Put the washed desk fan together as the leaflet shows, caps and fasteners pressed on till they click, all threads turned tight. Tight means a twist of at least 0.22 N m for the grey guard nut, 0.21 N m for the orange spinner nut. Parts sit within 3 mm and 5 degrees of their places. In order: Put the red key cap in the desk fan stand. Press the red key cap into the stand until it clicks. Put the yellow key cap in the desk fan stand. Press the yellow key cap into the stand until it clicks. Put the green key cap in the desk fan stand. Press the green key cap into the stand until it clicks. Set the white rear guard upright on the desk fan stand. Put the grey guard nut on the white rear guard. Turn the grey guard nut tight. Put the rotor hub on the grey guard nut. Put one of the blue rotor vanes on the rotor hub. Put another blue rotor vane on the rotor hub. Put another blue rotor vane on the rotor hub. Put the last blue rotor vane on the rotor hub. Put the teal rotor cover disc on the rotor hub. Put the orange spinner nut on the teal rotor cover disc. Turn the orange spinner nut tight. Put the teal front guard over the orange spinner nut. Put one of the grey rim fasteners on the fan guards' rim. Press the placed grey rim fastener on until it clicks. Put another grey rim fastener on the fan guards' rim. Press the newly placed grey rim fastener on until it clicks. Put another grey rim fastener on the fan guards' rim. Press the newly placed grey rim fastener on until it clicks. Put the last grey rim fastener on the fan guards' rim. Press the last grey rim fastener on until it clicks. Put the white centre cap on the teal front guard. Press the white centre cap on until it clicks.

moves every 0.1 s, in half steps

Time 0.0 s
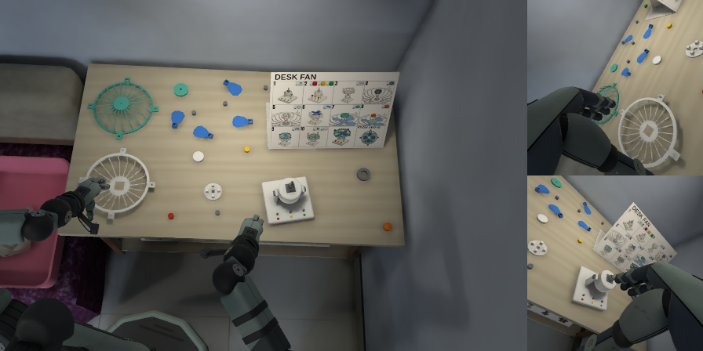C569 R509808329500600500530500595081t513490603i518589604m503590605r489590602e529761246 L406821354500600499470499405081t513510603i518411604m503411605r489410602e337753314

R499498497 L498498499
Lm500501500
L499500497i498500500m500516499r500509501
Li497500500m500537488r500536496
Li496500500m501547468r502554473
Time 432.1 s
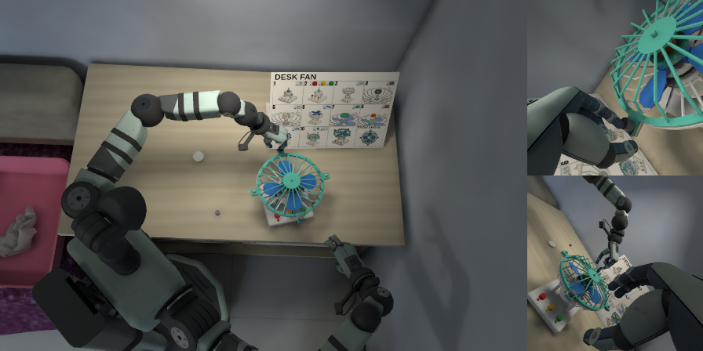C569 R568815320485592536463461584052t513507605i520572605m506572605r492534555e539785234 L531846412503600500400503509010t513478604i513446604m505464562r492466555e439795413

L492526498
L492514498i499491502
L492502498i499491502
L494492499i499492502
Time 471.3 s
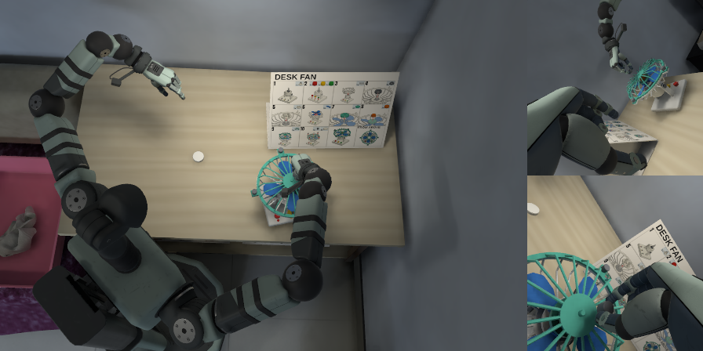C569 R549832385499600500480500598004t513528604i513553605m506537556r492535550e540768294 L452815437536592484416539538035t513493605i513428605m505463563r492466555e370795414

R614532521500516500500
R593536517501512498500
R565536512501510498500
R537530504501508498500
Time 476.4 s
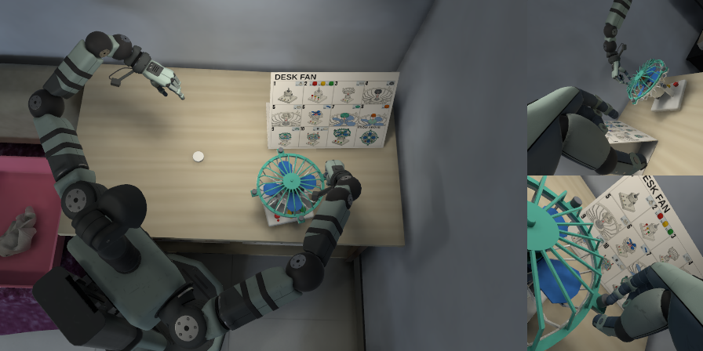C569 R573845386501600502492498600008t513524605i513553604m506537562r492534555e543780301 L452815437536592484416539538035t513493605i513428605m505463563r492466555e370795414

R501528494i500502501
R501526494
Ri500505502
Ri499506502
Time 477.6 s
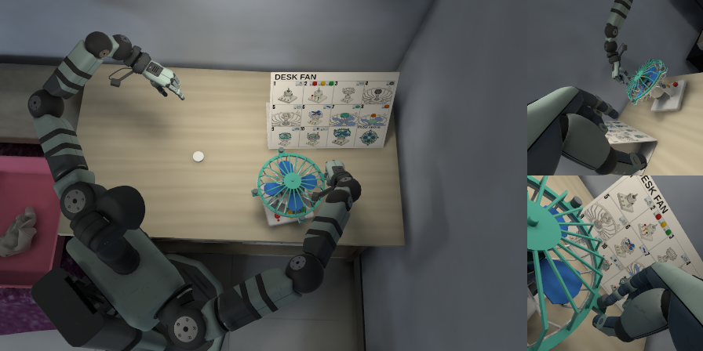C569 R573845386501600504492496600008t513524605i513553605m506537562r492534555e543781300 L452815437536592485416539538035t513493605i513428605m505463563r492466555e370795414

hold
Ri499512501
Ri499513501
hold
Ri499513502
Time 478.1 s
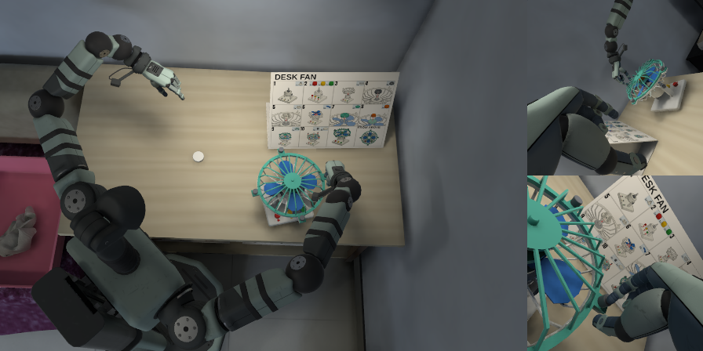C569 R573845386501600504492496600009t513524605i513555604m506537562r492534555e543781300 L452815437536592484416539538035t513493605i513428605m505463563r492466555e370795414

hold
R497522493
R499510494
R498500496
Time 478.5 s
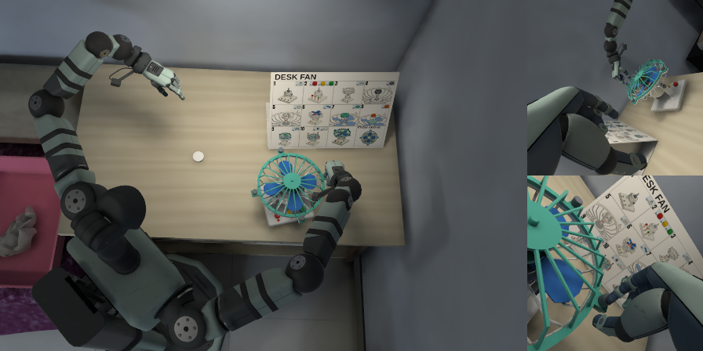C569 R573845386501600502492498600010t513524605i513556605m506537562r492534555e543780300 L452815437536592484416539538035t513493605i513428605m505463563r492466555e370795414

R499490497
R499488497
Ri500499501
Ri501491500
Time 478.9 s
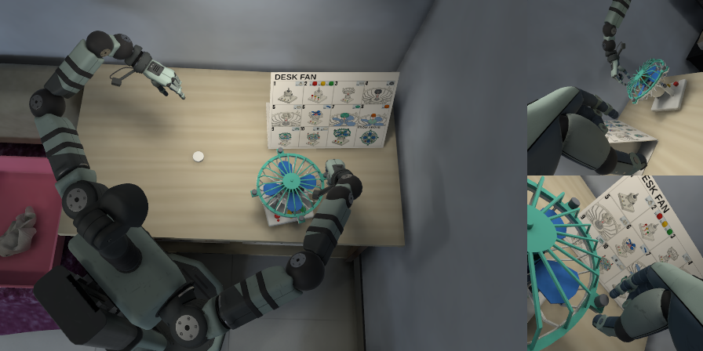C569 R573843386501600501492499600014t513524605i512565607m506537562r492534555e542778301 L452815438536592484416539538035t513493605i513428605m505463563r492466555e370795414

Ri501490499
hold
Ri500497499
hold
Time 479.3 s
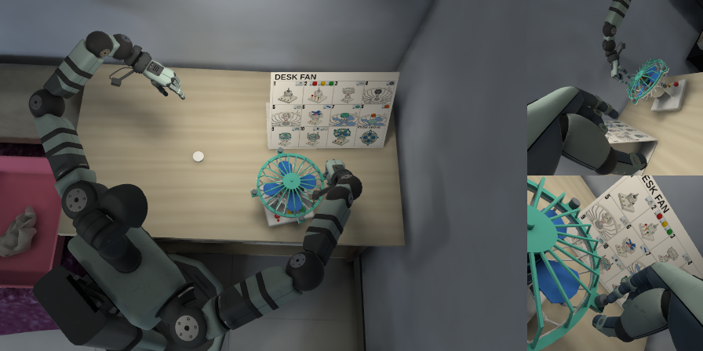C569 R573843386501600501492499600010t513524605i513556606m506537562r492534555e542778300 L452815437536592484416539538035t513493605i513428605m505463563r492466555e370795414

R500500496
R500500496
hold
hold
R499482483502498501500t500497500i500502500 L507528488502494504500t500501500i500499500
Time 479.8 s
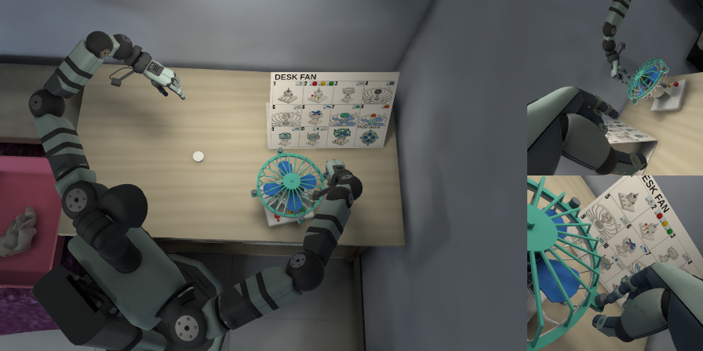C569 R573843386500600501492499600010t513524605i513556606m506537562r492534555e542778300 L453815437535592485416539538035t513493605i513428605m505463563r492466555e370795414

R496464465504496500500t500494500i500505500 L515558479505486508500
R496450434509492501500t500491500i500509500e515478422 L520584468504478512500
R494448407515488502500t500489500i500511500 L523598463506470518500
R494450391518484504500t500489500i500511500 L527608460505464522500
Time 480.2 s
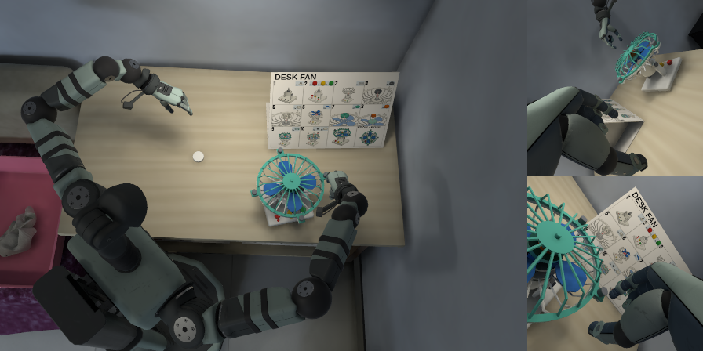C569 R572833371499600509485491598025t513513605i513566606m506537562r492534555e545774284 L457834431527596494407527523037t513494605i513427605m505463563r492466555e363800411

R493454385518484504500t500491500i500508500 L531610461505462522500
R493458385520482505500 L529612464502462523500
R493458385520482505500 L527612467501462524500
R494460384519482507500 L523608470501464522500e543520526
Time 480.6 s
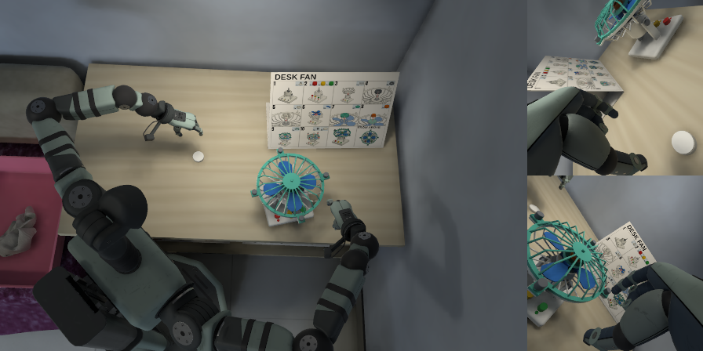C569 R571825350495597522475477594035t513507605i513572606m506537562r492534555e545775257 L462855425512599499401512499037t513494605i513427605m505463563r492466555e365803412

R491460384519482507500 L521600473500470519500e546522524
R492462387516484508500 L515580479499478513500e540524520
R492464394515486507500 L511556486499486509500e533514515
R495474412510488506500 L505538491501492506500e520512510
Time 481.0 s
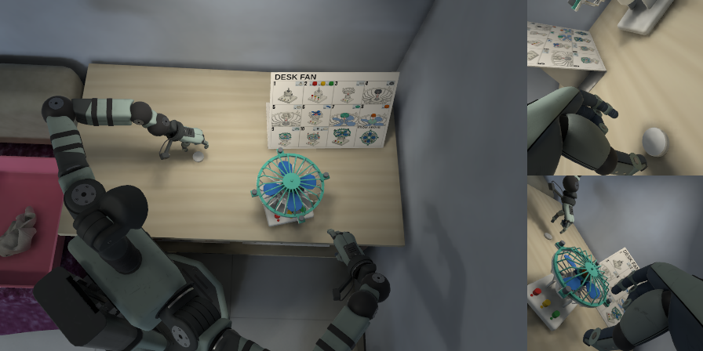C569 R569817325487593535465463586035t513506605i513572606m506537562r492534555e540781238 L465874420501600500402501482037t513494605i513427605m505463563r492466555e373807416

R495480436505492503500 L502524497501494503500
R498488466e497510489 L499516497
R497494489e503506499 L498510499
R498500499499500502500e502498504
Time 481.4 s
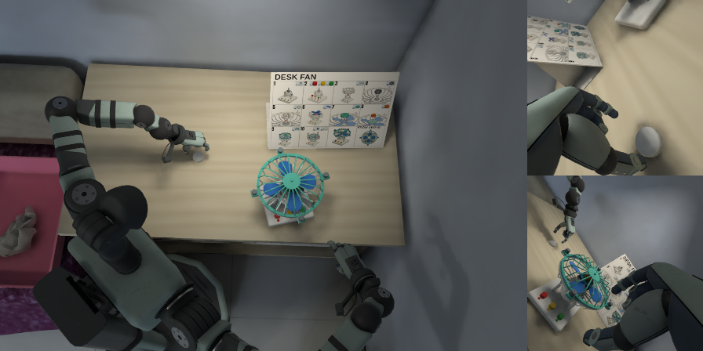C569 R569815319485592536463461585035t513506605i513572606m506537562r492534555e538784234 L466877420500600500402500480037t513494605i513427605m505463563r492466555e375808417

Re501496503
hold
R497498498 L498500499
L500502500
L499524502499500502500
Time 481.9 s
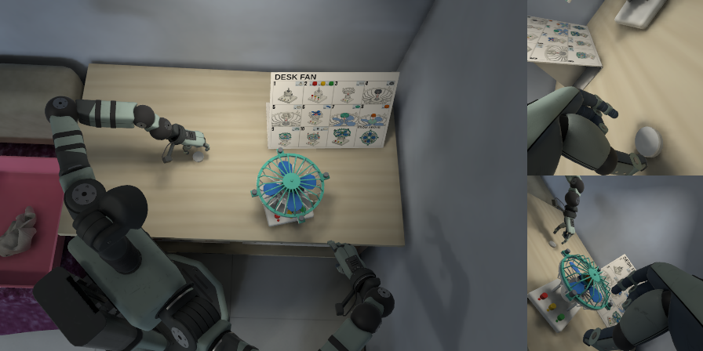C569 R568815319484592536464461585035t513506605i513572606m506537562r492534555e538784234 L466877420500600500402500480037t513494605i513427605m505463563r492466555e375808417

L500544504
L499550502
L500544500i500502500
L498534499500500500500t500497500i500505500
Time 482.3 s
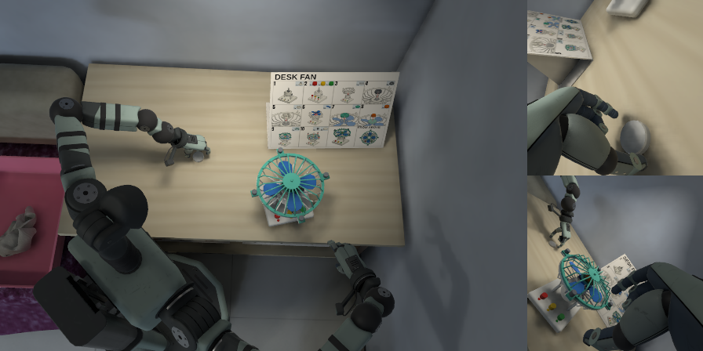C569 R569815319484592536464461585035t513506605i513572606m506537562r492534555e538784234 L466887421499600499402499480036t513494605i513427605m505463563r492466555e377811418

L497524501i500505500
L498510499i500505500
Lt500497500i500505500
Li500505500
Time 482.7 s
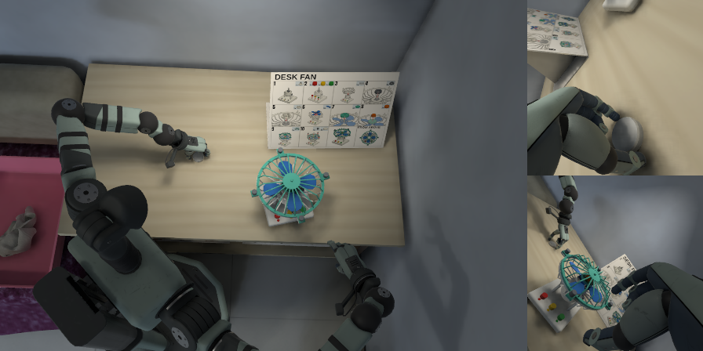C569 R568815319484592536464461585035t513506605i513572606m506537562r492534555e538784234 L466890421499600499402499480030t513491605i513433605m505463563r492466555e378812418

Lt500497500i500505500
Lt500496500i500505500
Lt500496500i500505500
Lt500496500i500505500
Lt499495500i500506500
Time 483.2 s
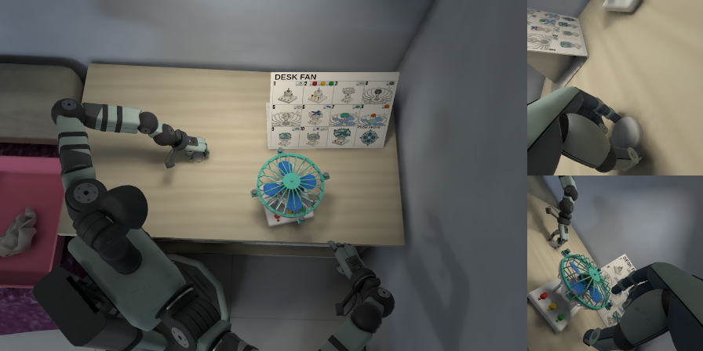C569 R569815319484592536464461585035t513506605i513572606m506537562r492534555e538784234 L466890421499600499402499480024t513487605i512436606m505463563r492466555e378812418

Lt500498499i501503499
Lt500494499i501507499m500500499r500500499
L497498501t501490498i501512498m501500497r500500497
L498476499t501489498i501512498
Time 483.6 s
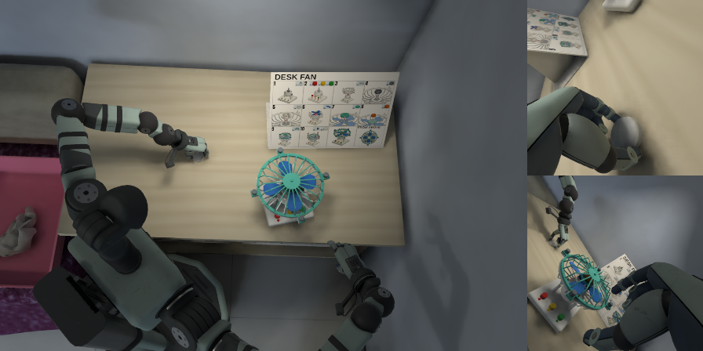C569 R569815319484592536464461585035t513506605i513572606m506537562r492534555e538784234 L466889421499600499402499480022t513485604i513439605m505463561r492466553e378812418

L502446497500502500500t501488498i501512497m500500497
L518418490500506500500m500500497r500500498
L538402481500512500500i501512498r500500498
L557400469500516500500i501511498m500500497r500500498
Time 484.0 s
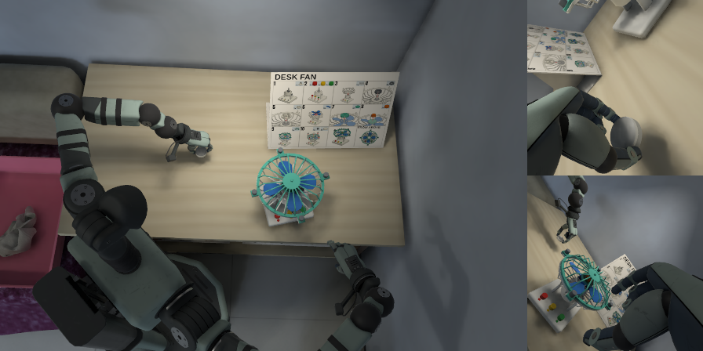C569 R568815319484592536464461585035t513506605i513572606m506537562r492534555e538784234 L471872418499600499401499486021t513485604i512439605m505463557r492466551e380807419

L570404463500518500500e566472519
L576412460500520500500m500500497r500500498
L580418458500522500500
L586422456503524499500
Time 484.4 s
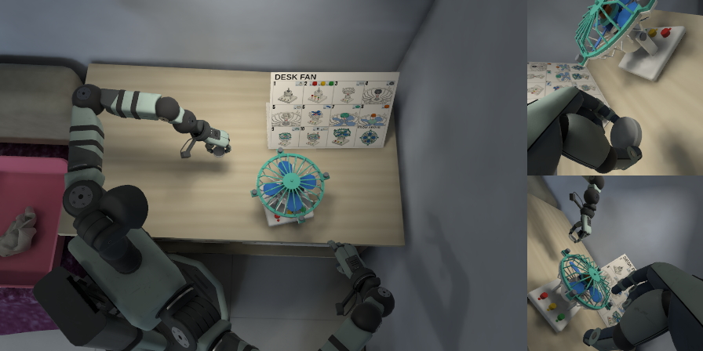C569 R569815319484592536464461585035t513506605i513572606m506537562r492534555e538784234 L488854410499600500400499501021t513485604i512439605m505463554r492466549e396800422

L588426453501524498500m500499498r500499499
L590430452501524498500e602464490
L590434452501524498500e603464481
L593440452501524498500r500499499e604464472
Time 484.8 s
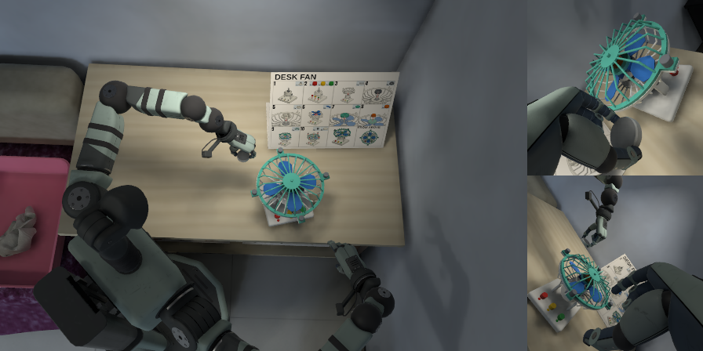C569 R569815319484592536464461585035t513506605i513572606m506537562r492534555e538784234 L508840400500600501402500518022t513485604i512439605m505462553r492465548e417791421

L594444450501524498500e603462463
L597450449501522498500e605466452
L598456448501520498500e604470442
L597470449501518498500
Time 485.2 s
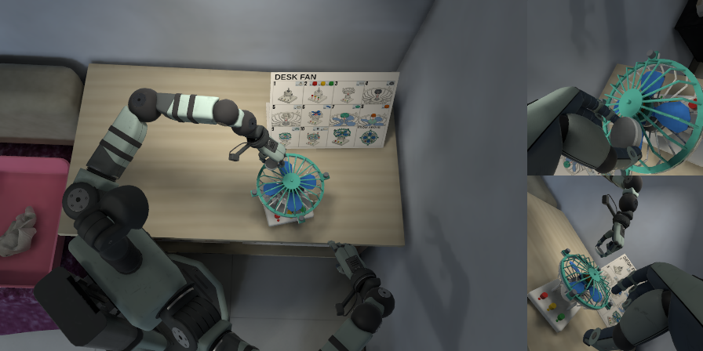C569 R569815319484592536464461585035t513506605i513572606m506537562r492534555e538784234 L529830389500600501406500534022t513485604i512439605m505462553r492465547e439784411

L590484452501516498500
L570506463499512497500
L545520476499508497500
L522526490
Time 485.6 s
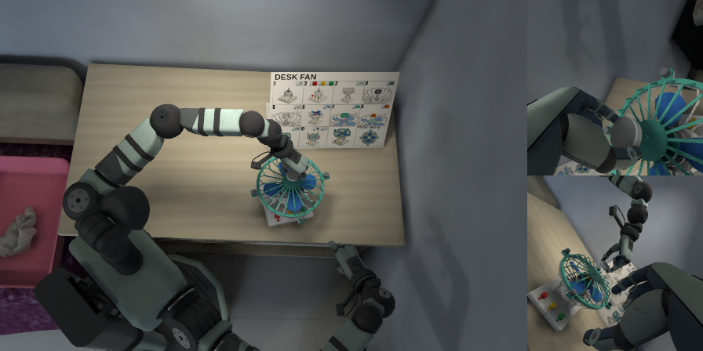C569 R569815319484592536464461585035t513506605i513572606m506537562r492534555e538784233 L543832382501600501409500542022t513485604i512439605m505462553r492465547e454782399

L507522497500502500500
L498516499
L498508499501502498500
L498504499
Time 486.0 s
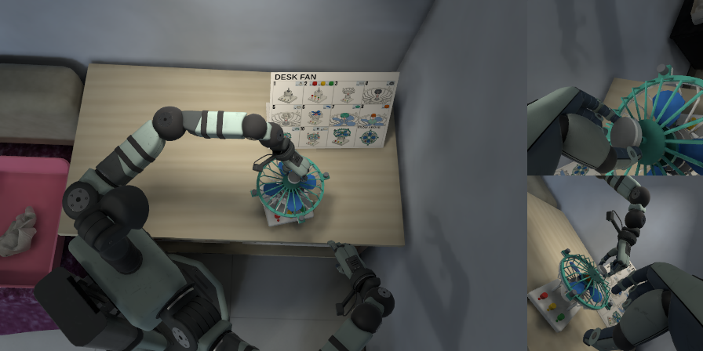C569 R569815319484592536464461585035t513506605i513572606m506537562r492534555e538784233 L544835382501600501410500543022t513485604i512439605m505462553r492465547e455784398

hold
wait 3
L496498500
L492498502
hold
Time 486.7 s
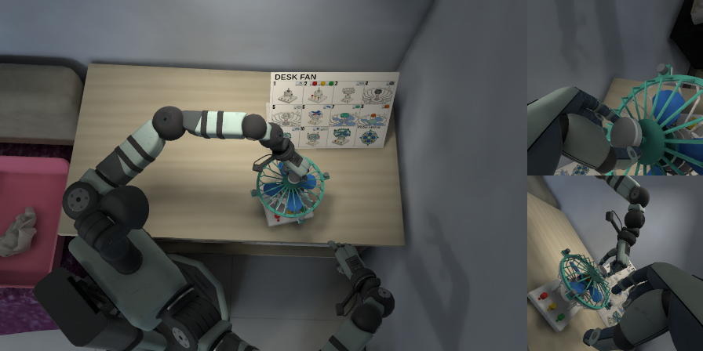C569 R569815319484592536464461585035t513506605i513572606m506537562r492534555e538784233 L544835382501600501410500543022t513485604i512439605m505462553r492465547e455784398

hold
L496498500
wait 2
L494504499499500502500
L492510498498500503500
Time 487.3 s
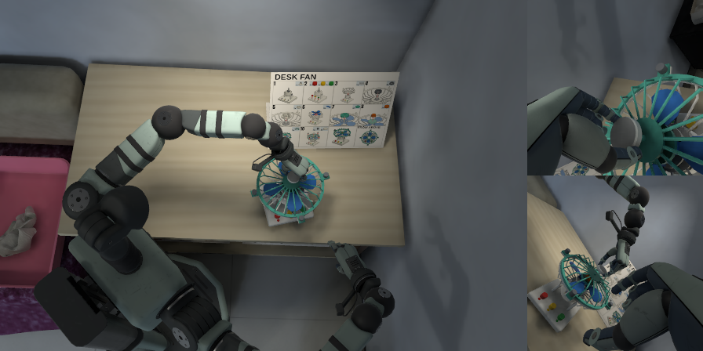C569 R569815319484592536464461585035t513506605i513572606m506537562r492534555e538784233 L544836383501600501410500543022t513485604i512439605m505462553r492465547e455784399

L492514498
L494514499
L496512500
L497510501
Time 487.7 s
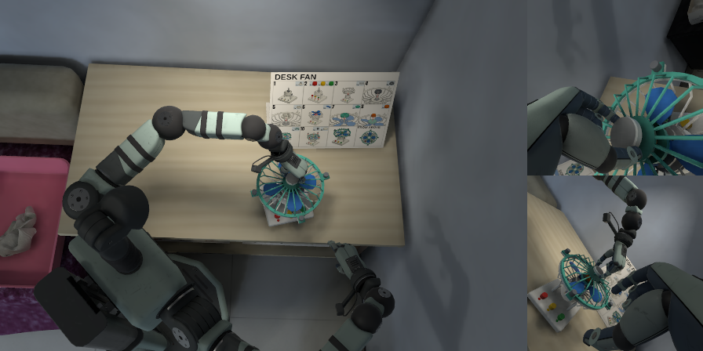C569 R569815319484592536464461585035t513506605i513572606m506537562r492534555e538784233 L543838382499600500410499543022t513485604i512439605m505462553r492465547e455786399

L497512501
L497514498
L496510500
hold
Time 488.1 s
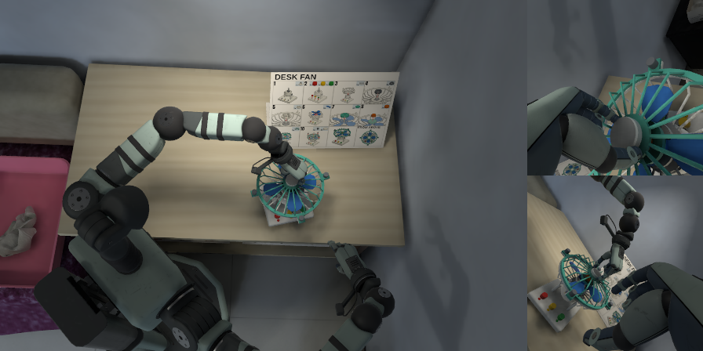C569 R569815319484592536464461585035t513506605i513572606m506537562r492534555e538784233 L543841382499600500410499543022t513485604i512439605m505462553r492465547e455787400

hold
hold
Lt501489498i502510498r500499499
Lt501495499i501505499
